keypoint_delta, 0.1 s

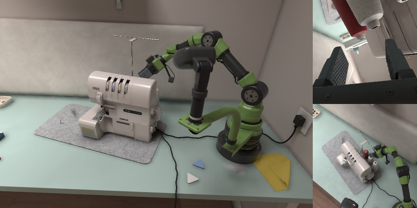R -52 336 852, -76 60 -27, 14 -26 -96, 59. Camera 581, 2 49 87, 100 -4 0

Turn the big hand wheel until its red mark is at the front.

R549518491499501488489466487
